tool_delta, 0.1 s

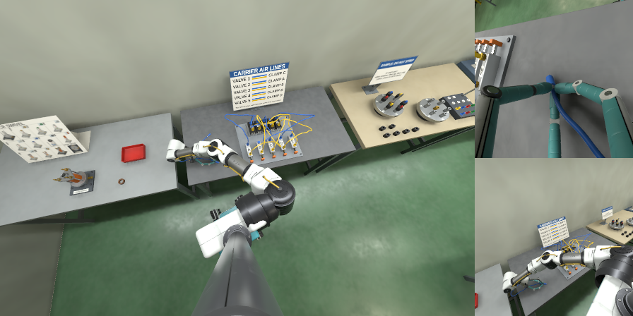R -172 1116 406, 78 62 -11, -61 79 9, 2, tips 0 -9 199, 5 4 199, -5 4 200. Base. Head -28 69. Camera 1140, 0 93 36, 100 0 0

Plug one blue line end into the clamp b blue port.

R499481485500500500517t500518493i477486489m523486488 B500500500
